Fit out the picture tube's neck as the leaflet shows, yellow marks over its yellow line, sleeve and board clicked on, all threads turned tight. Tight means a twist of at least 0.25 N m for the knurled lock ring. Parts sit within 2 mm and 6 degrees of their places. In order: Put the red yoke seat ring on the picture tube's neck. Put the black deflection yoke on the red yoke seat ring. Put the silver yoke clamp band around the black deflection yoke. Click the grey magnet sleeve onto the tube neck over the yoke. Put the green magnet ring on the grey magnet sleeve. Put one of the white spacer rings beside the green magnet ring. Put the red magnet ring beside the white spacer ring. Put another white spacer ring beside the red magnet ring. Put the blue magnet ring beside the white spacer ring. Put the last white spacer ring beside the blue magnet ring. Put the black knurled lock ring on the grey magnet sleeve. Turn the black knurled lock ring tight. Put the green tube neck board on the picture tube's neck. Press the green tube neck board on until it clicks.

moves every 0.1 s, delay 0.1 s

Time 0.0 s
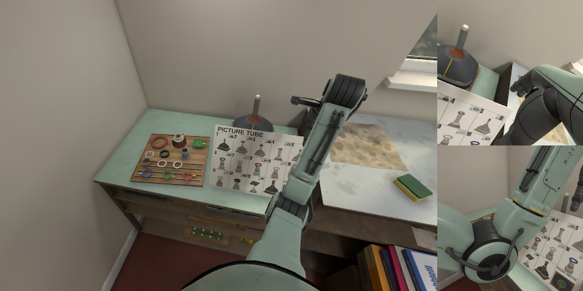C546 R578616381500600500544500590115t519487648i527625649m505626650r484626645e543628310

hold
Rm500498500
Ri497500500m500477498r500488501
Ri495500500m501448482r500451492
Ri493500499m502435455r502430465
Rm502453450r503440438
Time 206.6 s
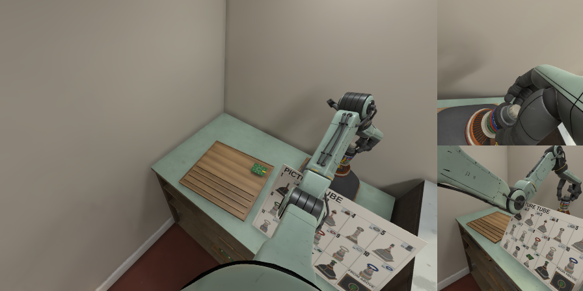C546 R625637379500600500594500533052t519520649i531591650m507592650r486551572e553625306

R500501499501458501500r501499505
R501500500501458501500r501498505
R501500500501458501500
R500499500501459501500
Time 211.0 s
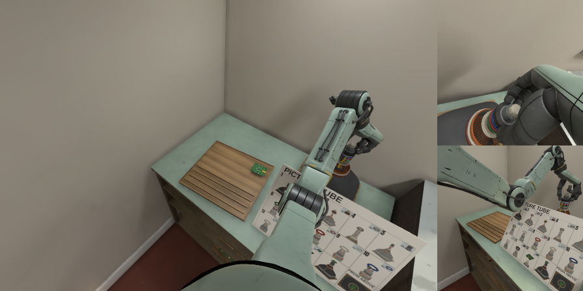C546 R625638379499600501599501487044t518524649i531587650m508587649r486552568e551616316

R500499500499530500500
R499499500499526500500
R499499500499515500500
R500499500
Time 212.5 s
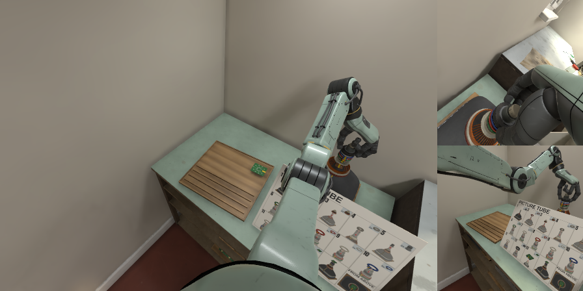C546 R625637379500600500588500453048t519522649i531589650m508589650r486552568e552607321

R500500500500474500500t500499500i500501500m500501500
R500501499500469500500m500502500
R500500500501465500500t500499500
R500500500501462501500
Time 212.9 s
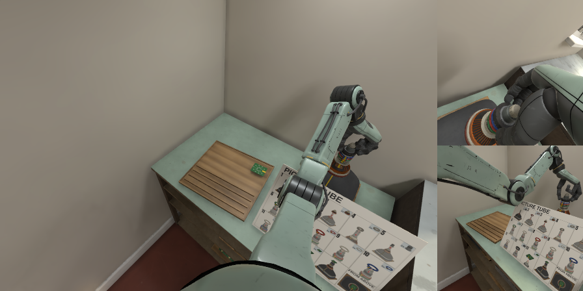C546 R625637379500600500600500497050t519521649i531590650m508590650r486552568e551619313

R500501499500460500500i500501500r500498504
R500501499500459500500r500499506
R500500500501458501500t501500500r500499506
R500500500501458501500r501499506
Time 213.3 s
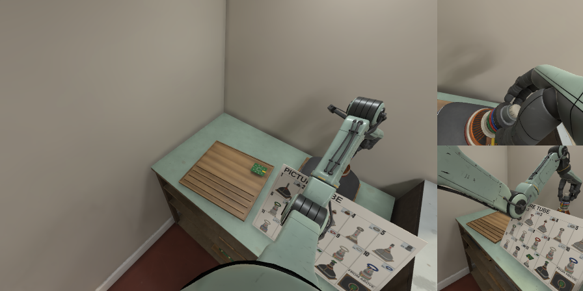C546 R625638379500600499583500556051t519521649i531591650m508591650r486551573e555626304

R501500500501459501500r501498505
R501500500501459501500r500498505
R500499500501459501500r500499503
R500500499501460501500
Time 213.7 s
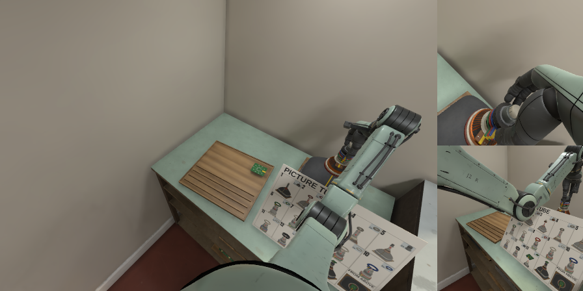C546 R625638379501600499534500594051t520521649i531591650m508591650r486548579e564622299

R501500500501463501500
R500500500501466501500
R500499500500469501500
R500499499500476501500
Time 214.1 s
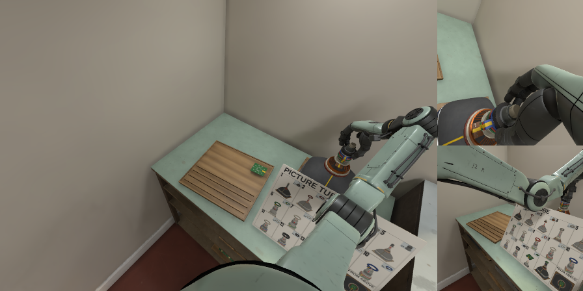C546 R625638379501600500481500598051t520520649i531591650m508591650r487548579e573610300

R499499500500483501500
R499500500500487501500
R500499500500488501500
R501500500500488500500
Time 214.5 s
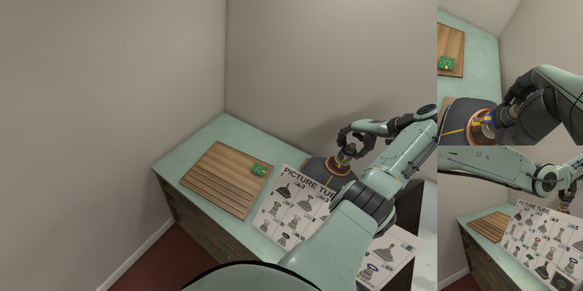C546 R625637379499600500459500591051t520520649i531591650m508591650r487548579e577599302

R501500500500488500500
R500500500500488500500
R500499500500488500500
R499499500500492500500
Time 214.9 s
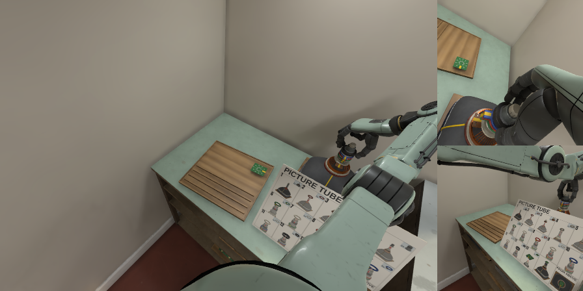C546 R625638379499600500443500582051t520520649i531591650m508591650r487548579e580585304

hold
hold
R500500500
Rt500502500i500499500m500499500
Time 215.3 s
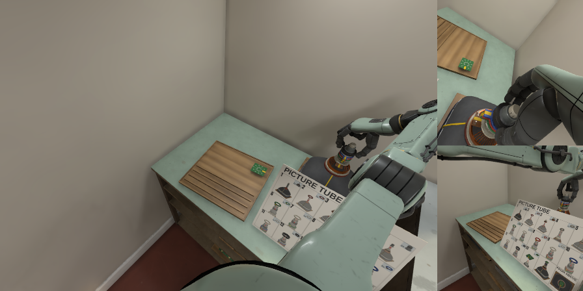C546 R625637379500600500441500581051t520520649i531591650m508591650r487548579e580583305

R500500500500501500500t500506500i500495500m500495500
R500500500500503500500
R500500500500504500500t500500499i500495500m500495500
R500500500500506500500t500504499i500499500m500499499
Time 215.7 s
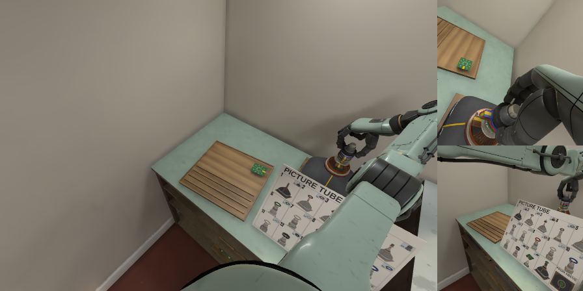C546 R625637379500600500444500583047t519522649i531588650m508588650r487548579e580587304

R500500500500511500500t501512498i499496499m500496498r500500498
R501500499500515500500t502520497i499494499m500493498r500500496
R500500500500517500500t502520497i499492499m500492498
R499500500500518500500m500491498r500500496
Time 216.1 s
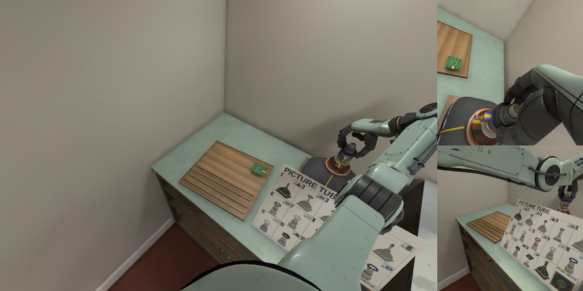C546 R625637379500600500462500592044t519524649i531588650m508588650r487548576e576601301

R499500501500518500500i499490498r500500497
R500500501500520500500i499491498r500500497
R500500500500526500500t503519496r500501497
R500500500500533500500
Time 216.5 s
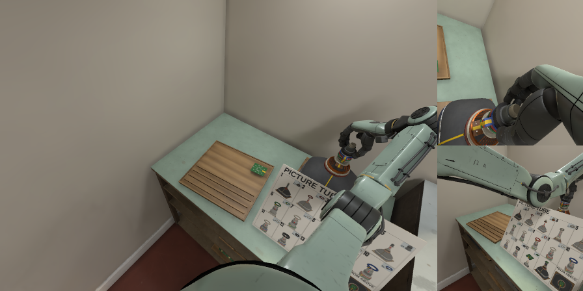C546 R625637379499600500494500600044t519524649i531587650m508587650r487549572e571613299

R499500500500536500500r500501497
R499500501500538500500
R499500501499540500500r500501497
R500500501499541500500
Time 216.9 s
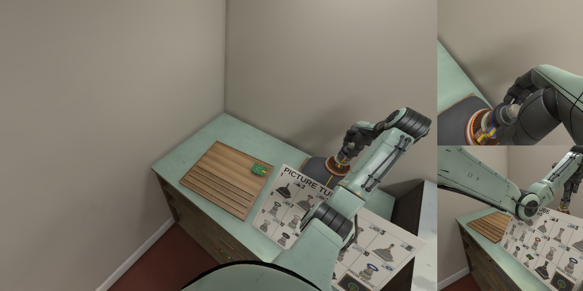C546 R625637379499600501550500587044t519524649i531587650m508587650r487550569e561624299

R500500501499541500500
R499500501499542500500r500502499
R500500501499542499500
R500500501498542500500
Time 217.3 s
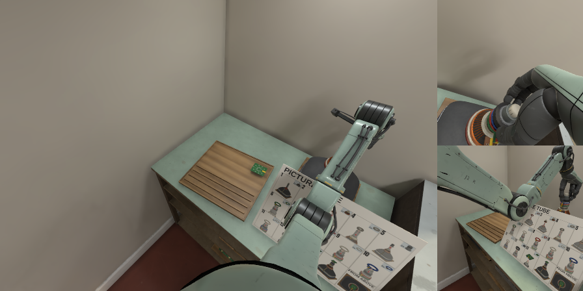C546 R625638379499600502592500540044t519524649i531587650m508587650r487552567e553626306

R500500501498541500500
R500500501498540500500
R500499501499537500500
R500499501499533500500
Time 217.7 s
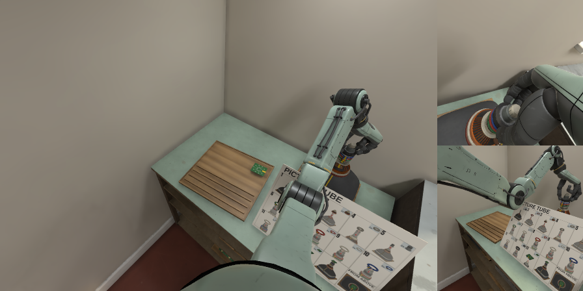C546 R625638379500600502598501481044t519523649i531587650m508587650r487552567e551616315

R500499501498530500500t504519496
R500499500498526500500
R500499500499515501500
R500499500500505501500
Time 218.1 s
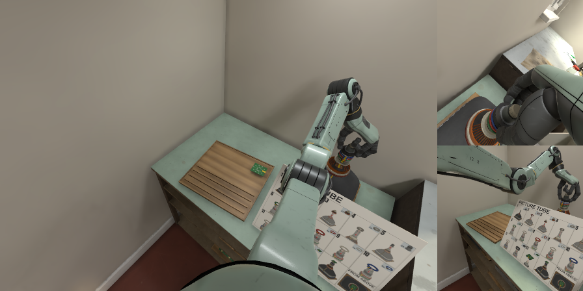C546 R625638379500600500585500447044t519524649i531587650m508587650r487552567e552604322

hold
hold
R500500500499499500500t503513498i499494499m500494498
R500500500500498500500t501504500i500498500m500498500
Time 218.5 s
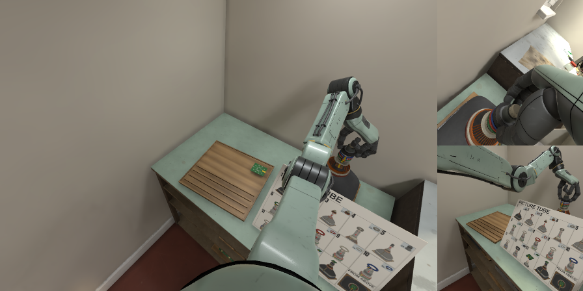C546 R625638379500600500585500447044t519523649i531587650m508587650r487552567e552604322

R500500500500496501500t499500500i500501500m500501500
R500500500500492501500t500499500
R500500501500482500500i500501500m500501500
R500500501500473500500t500499500i500501500m500501500
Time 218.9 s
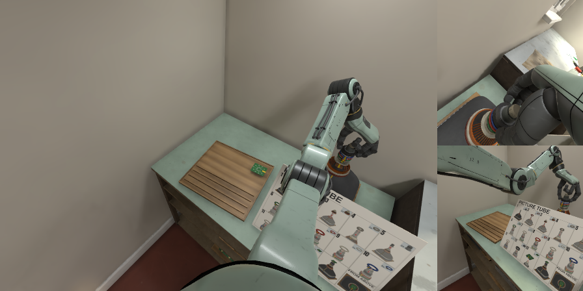C546 R625637379500600500592500461048t519521649i531588650m508589650r487552567e551609319

R499501499500469500500t500498500i500502500m500503500
R500500499501465500500
R500500500501461500500t500499500
R500500500500459500500i500501500r500499503
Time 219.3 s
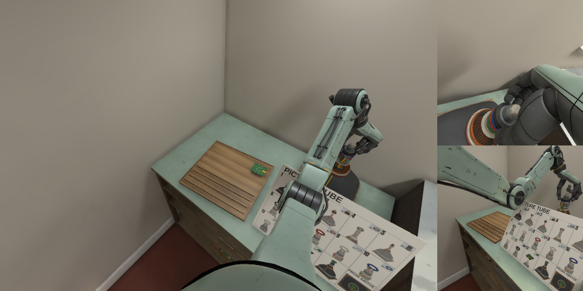C546 R625637379500600500599500513052t519520649i531590650m508592650r487552567e551622311

R500501499500459500500t500501500r500498506
R500500499501459500500r500499506
R500500500501458501500r500499507
R501500500501458501500r500499506
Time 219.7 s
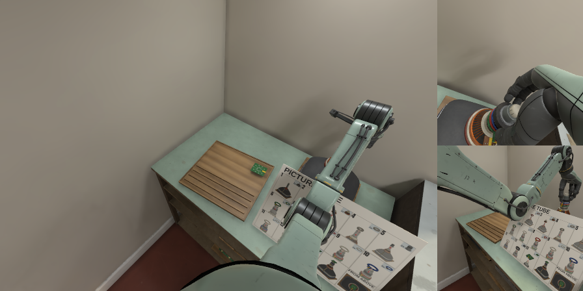C546 R625637379501600499572500569051t519521649i531591650m508592650r487550574e557626302

R501501500501459501500r500498505
R500500500501459501500
R500499500501460501500r500499502
R501499500501464501500
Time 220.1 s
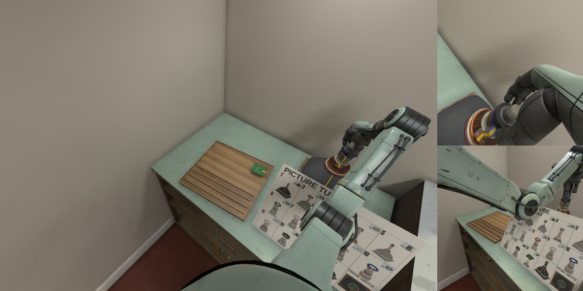C546 R625638379501600500518500598052t519520649i531591650m508592650r487548579e566620299

R501500499500467502500
R500500500500469501500t500501500
R500499500500476501500
R499499500500483501500
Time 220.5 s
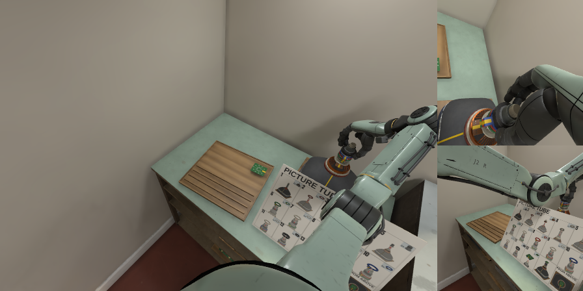C546 R625638379500600500473500596051t519521649i531591650m508592650r487548580e574606300

R499499499500486501500
R500500499500487500500
R501500500500488500500
R501500501500488500500
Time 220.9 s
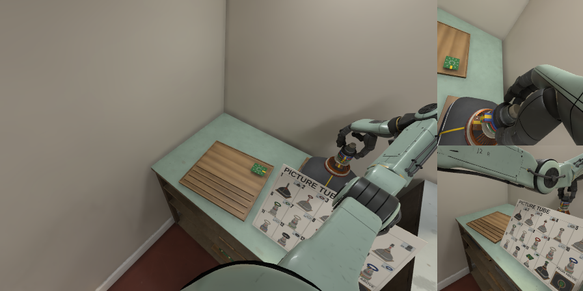C546 R625638379500600500454500589051t519521649i531591650m508592650r487548580e578596302

R500499500500487500500
R499499500500489500500
hold
hold
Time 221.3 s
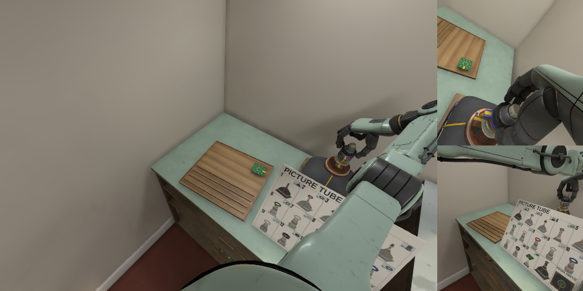C546 R625638379499600500441500581051t520521649i531591650m508592650r487548580e580584304

hold
R500500500500501500500i499496500m500496500
R500500500500503500500i499495500m500495500
R500500500500505500500i500495500m500495500
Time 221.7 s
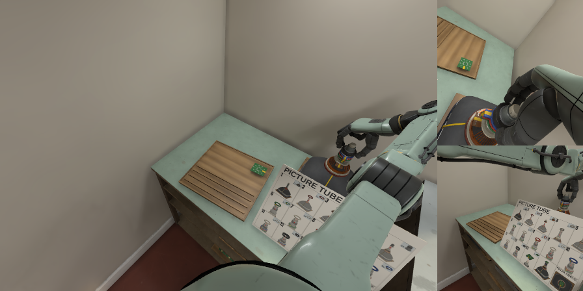C546 R625638379500600500443500582048t520521649i531588650m508589650r487548580e580587304

R500500500500506500500i500499500m500495500
R500500500500511500500t500505499i500498499m500498499
R500500499500516500500t501512498i499495499m500496498r500500497
R500500499500518500500t502519497i499492499m500494498r500500496
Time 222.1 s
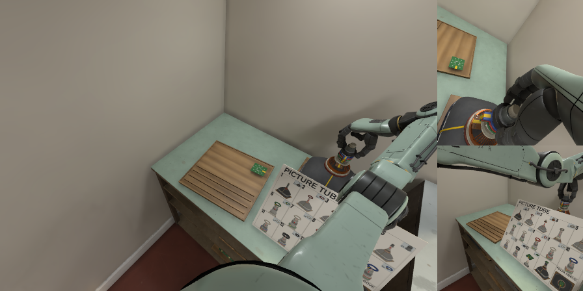C546 R625638379500600500457500590045t518522648i531587650m508587650r487548579e577599302

R500500500500518500500t503518497i499491499m500492498
R500500500500518500500t503518497i499490498m499491498r500500496
R500500500500521500500i499489498m499490498
R500500500500528500500r500500497
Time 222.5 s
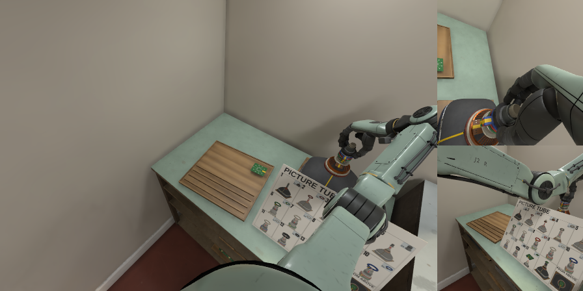C546 R625638379499600500486499599043t518524648i531586650m508586650r487548574e572611299

R500500500500534500500m500491497r500501497
R499500500499537500500
R499500500499539500500t504519497i498490498r500501497
R500500500499540500500
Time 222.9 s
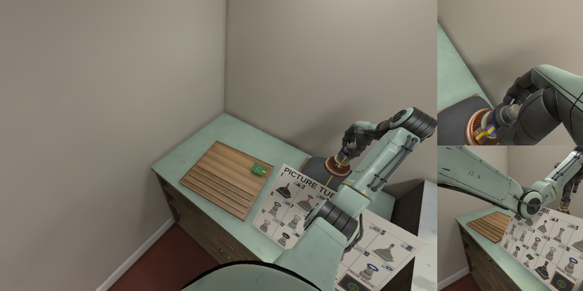C546 R625638379499600500540500592043t517523649i531586650m508586650r487549571e563623299

R500500500499541500500r500501497
R500500500499542499500
R500500500499530499500
R500500500499513499500t508519497r500502499
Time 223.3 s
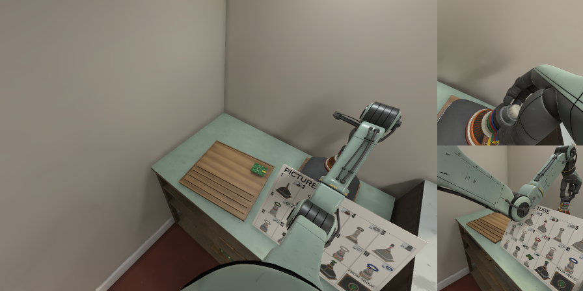C546 R625638379500600501582500557043t515524648i531585650m509587650r487550568e555626303

hold
R500500499500501500500t511519496i498491498
hold
hold
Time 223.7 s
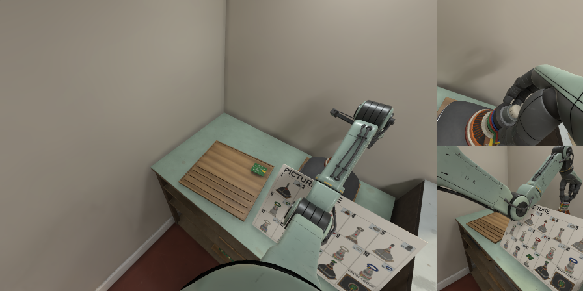C546 R625638379500600501583500556043t515524648i531585650m509587650r487552567e555626303

R500500499499514500500t511519497
R500500499499530501500
R500500500500527500500
R499499500500513499500
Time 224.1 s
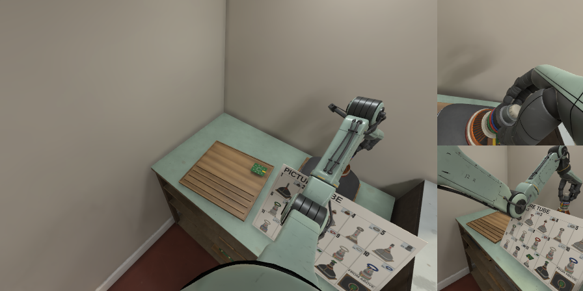C546 R625638379500600501595500530043t516523648i531585650m509587650r487552567e553625307

R500499499499505500500t513519496
hold
hold
Rt512517497
Rt505508499i499496499m499496499
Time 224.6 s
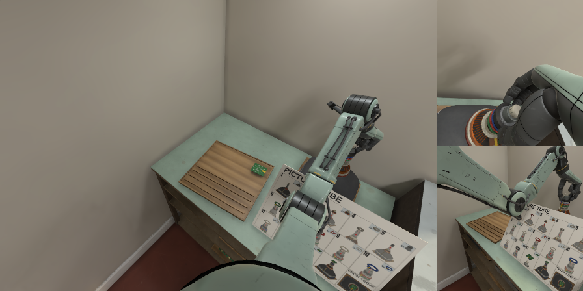C546 R625638379500600500596500528043t516524648i532585650m509587650r487552567e552624308

Rt499500500i500501500m500500501
Rt500499500m500501500
hold
R499500500t501499500i500501500m500501499
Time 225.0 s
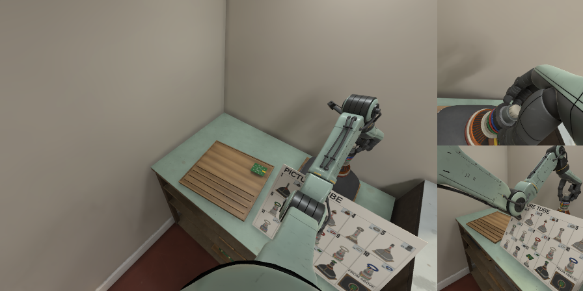C546 R625638379500600500596500527047t515522648i532587650m509589650r487552567e552624308

Rt501498500i500502500m500502500
R500500500500500500500t501497500i499503500m500503500
R500500500i499503500
Rt501499500r500499502
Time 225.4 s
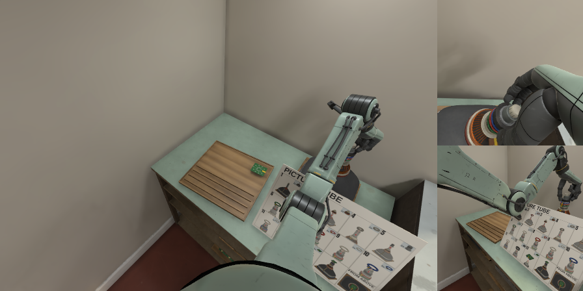C546 R625638379500600500596500526052t516519648i531590650m509591650r487552567e552624308

Rt502501500i500502500r500497507
Rt502501500i500501500r500497508
Rt502501500r500498508
Rr500499506
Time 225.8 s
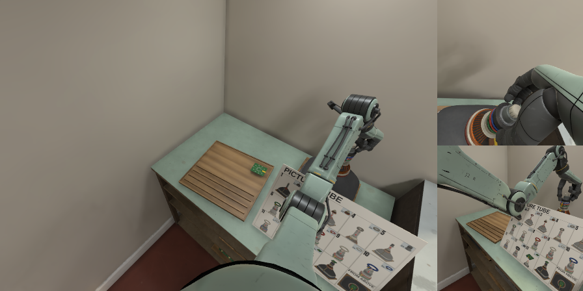C546 R625638379500600500596500526053t518520648i531592650m509592650r487549575e552624308

hold
Rt501500500i499501500m500501500
R500491500t501496500i499504500m500505500r500500501
R500479500t501494500i500506500m500506500
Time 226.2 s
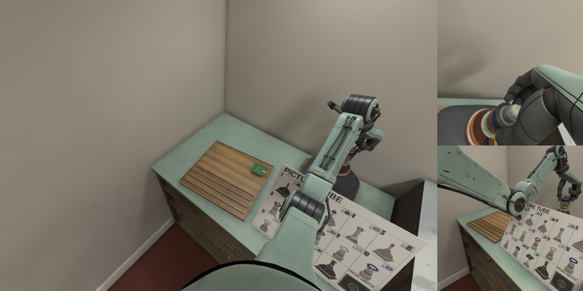C546 R625636379500600500596500527055t519519648i531593650m509593650r487548579e552623308

R498465500
R494455501500499500500
R481459505500496500500i500501500
R465473509500492500500
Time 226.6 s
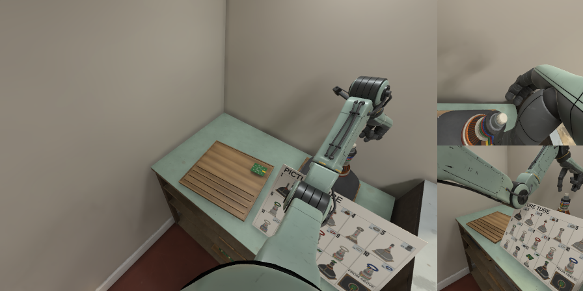C546 R622620380500600501596500529064t520514648i531598650m509598650r487548580e554616313

R455495511500489500500
R453515512499489500500
R455529511499488501500
R458535511500488501500
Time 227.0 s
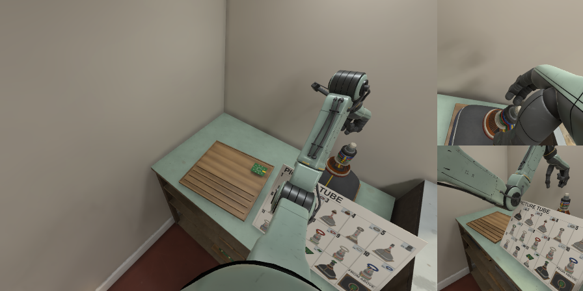C546 R602623385500600500589499545065t520514648i531598650m509598650r487548580e544624313

R461537510500489501500
R462538509500489501500
R462539509500488501500
R463539509500489500500
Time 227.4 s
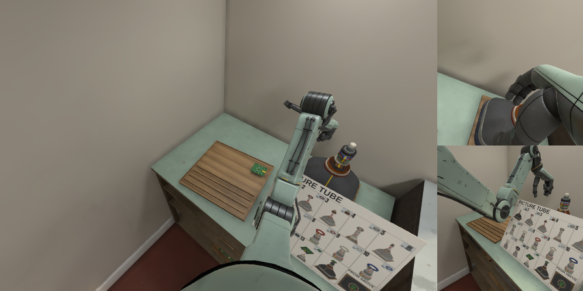C546 R585640389500600500580500560065t520514648i531598650m509598650r487548580e534636308

R464539509500489500500
R463538509500489500500
R463538510500489501500
R463538510501489501500
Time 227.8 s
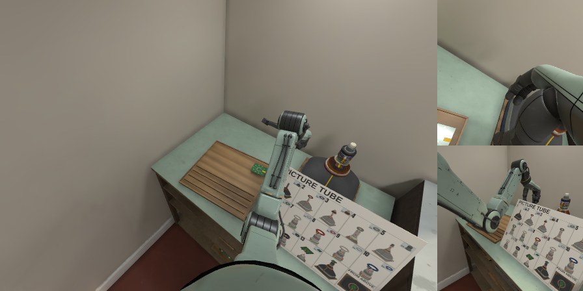C546 R569657394500600500569500572065t520514648i531598650m509598650r487548580e524645301

R463539509501489500500
R463539509500489500500
R467540508500490500500
R473542506501492501500
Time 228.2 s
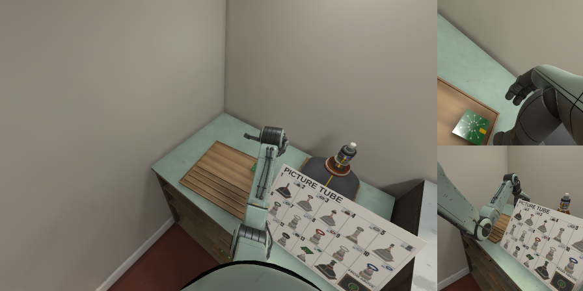C546 R553674398500600499557500582065t520514648i531598650m509598650r487548580e517651295

R482537504501494501500
R492528502
R498517500
hold
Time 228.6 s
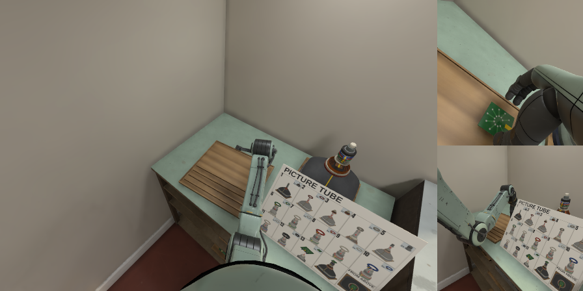C546 R548687399500600500552500585065t520514648i531598650m509598650r487548580e515653291

R500500500
hold
hold
R500506500500501500500
R501515499500502500500
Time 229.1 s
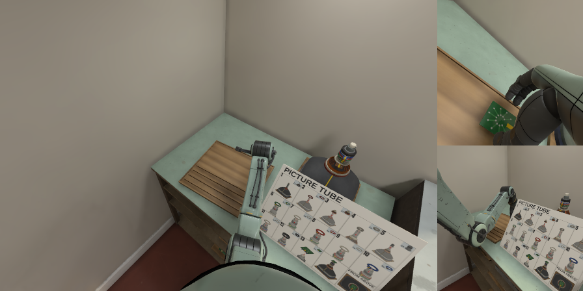C546 R548687399500600500552500585065t520514648i531598650m509598650r487548580e514653291

R501519499500502499500
R500517499
R499510500500501500500
R500504500
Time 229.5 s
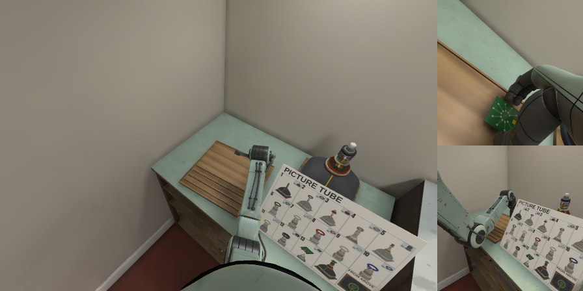C546 R548695399500600500554500584065t520514648i531598650m509598650r487548580e514654289

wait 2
Rt500502500i500499500m500499500
Rt500505500i500496500m500496500
Rt500506500i500495500m500495500
Ri500495500m500495500
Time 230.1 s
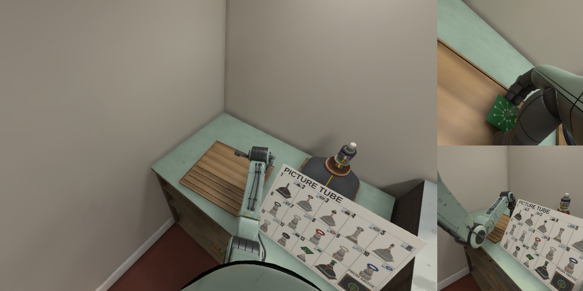C546 R548695399500600500555500584060t520517648i531596650m509596650r487548580e514654289

Rt500504500i500495500m500495500
Rt500499500i500499500m500499500
Rt500504500i500498500m499499500r500500499
Rt500509499i499497499m499497499r500500496
hold
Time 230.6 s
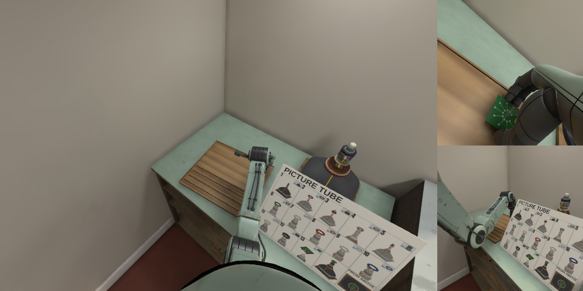C546 R548695399500600500555500584055t520518649i531592650m508593650r487548579e514654289

Rt500509499i500495499m500495499r500500496
Rr500500497
Ri500495500r500500497
Rr500500497
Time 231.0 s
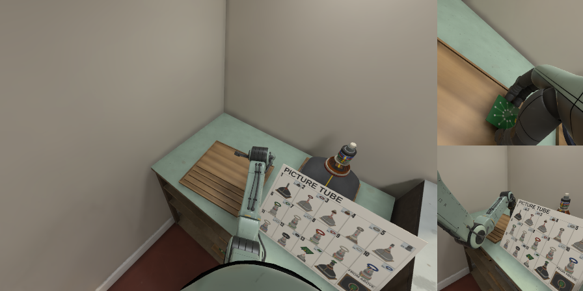C546 R548695399500600500555500584054t519519648i531592650m508592650r487548574e514654289

Rr500501497
R500497500
R500490500r500501497e500491500
R500482500e500482500
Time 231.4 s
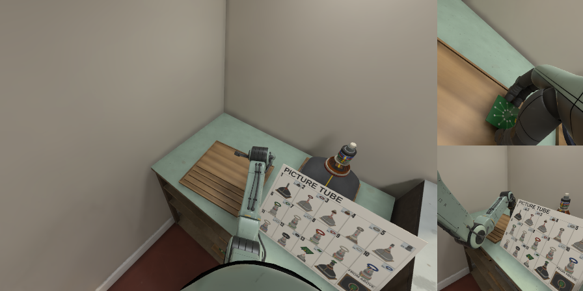C546 R548694399500600500555500584054t519519648i531592650m508592650r487549571e514653289

R500476500e500478500
R500476499r500501498e500479500
R500477500e500479500
R500479500e500479500
